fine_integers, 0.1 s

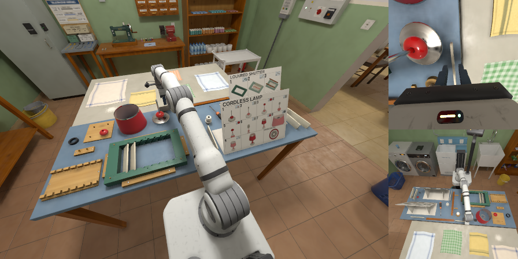R 799 84 81, 0 -1 -100, 100 -2 0, 26. Base. Camera -2 125 656, 63 -21 -75, -32 -95 0
79927,8395,8139,22448,21897,-111,2588,0,0,0

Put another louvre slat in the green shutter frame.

79951,8082,7203,22447,21896,-109,2588,0,1,0
